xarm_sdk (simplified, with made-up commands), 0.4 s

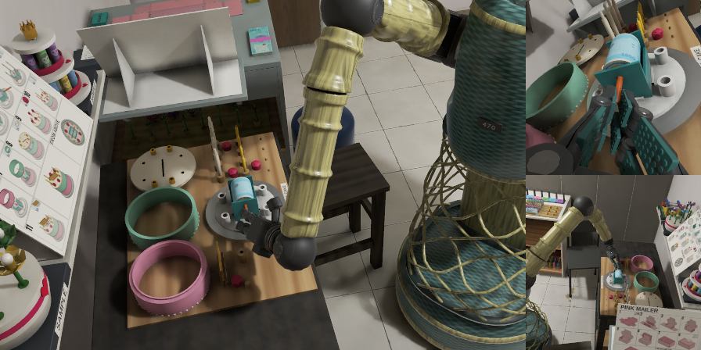R 727 -340 69, -26 -86 -44, -58 50 -64, 6. Camera 1337 366 1104, -50 -52 -69, -64 76 -11
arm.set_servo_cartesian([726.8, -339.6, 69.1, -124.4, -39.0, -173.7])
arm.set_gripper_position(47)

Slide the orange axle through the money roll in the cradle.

arm.set_servo_cartesian([715.4, -352.8, 69.3, -124.4, -39.0, -173.7])
arm.set_gripper_position(0)
